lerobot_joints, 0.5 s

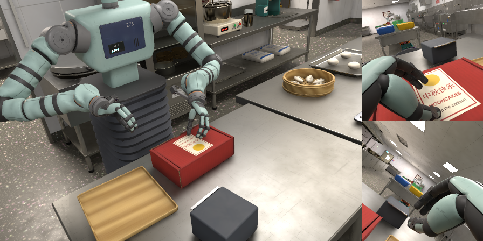R joints 15 61 -31 133 -2 -55 97, 480 -215 175, 65 22 -73, 74 2 67, 15, tips 13 25 104, 18 53 105, 4 53 105. L joints 41 26 -48 99 26 -55 97, 529 -28 88, 18 -61 -77, -98 -2 -21, 40, tips 10 -12 105, 18 -65 105, 3 -65 105. Torso joints 266. Base. Camera 1165 -509 591, -72 49 -49, 61 79 -10
{"right_j1.pos": 15.0, "right_j2.pos": 60.8, "right_j3.pos": -31.4, "right_j4.pos": 132.7, "right_j5.pos": -1.7, "right_j6.pos": -54.9, "right_j7.pos": 96.8, "right_grip.pos": 19, "right_thumb_x.pos": 13.2, "right_thumb_y.pos": 25.4, "right_thumb_z.pos": 104.2, "right_index_x.pos": 18.0, "right_index_y.pos": 53.1, "right_index_z.pos": 105.1, "right_middle_x.pos": 3.9, "right_middle_y.pos": 53.1, "right_middle_z.pos": 105.4, "left_j1.pos": 41.2, "left_j2.pos": 26.4, "left_j3.pos": -48.5, "left_j4.pos": 99.5, "left_j5.pos": 25.7, "left_j6.pos": -55.4, "left_j7.pos": 96.8, "left_grip.pos": 50, "left_thumb_x.pos": 10.2, "left_thumb_y.pos": -12.1, "left_thumb_z.pos": 104.8, "left_index_x.pos": 17.6, "left_index_y.pos": -65.2, "left_index_z.pos": 105.4, "left_middle_x.pos": 3.1, "left_middle_y.pos": -65.0, "left_middle_z.pos": 105.0, "t1.pos": 266.4, "forward.pos": 0.0, "left.pos": 0.0, "turn_left.pos": 0.0}

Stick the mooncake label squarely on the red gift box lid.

{"right_j1.pos": 14.9, "right_j2.pos": 60.7, "right_j3.pos": -31.4, "right_j4.pos": 132.8, "right_j5.pos": -1.8, "right_j6.pos": -54.9, "right_j7.pos": 96.8, "right_grip.pos": 19, "right_thumb_x.pos": 13.3, "right_thumb_y.pos": 25.6, "right_thumb_z.pos": 104.2, "right_index_x.pos": 18.0, "right_index_y.pos": 53.2, "right_index_z.pos": 105.1, "right_middle_x.pos": 3.9, "right_middle_y.pos": 53.1, "right_middle_z.pos": 105.5, "left_j1.pos": 41.5, "left_j2.pos": 37.7, "left_j3.pos": -43.6, "left_j4.pos": 116.7, "left_j5.pos": 37.8, "left_j6.pos": -72.7, "left_j7.pos": 99.3, "left_grip.pos": 57, "left_thumb_x.pos": 12.7, "left_thumb_y.pos": -10.2, "left_thumb_z.pos": 104.0, "left_index_x.pos": 17.6, "left_index_y.pos": -68.2, "left_index_z.pos": 105.3, "left_middle_x.pos": 3.2, "left_middle_y.pos": -68.0, "left_middle_z.pos": 104.7, "t1.pos": 266.8, "forward.pos": 0.0, "left.pos": 0.0, "turn_left.pos": 0.0}
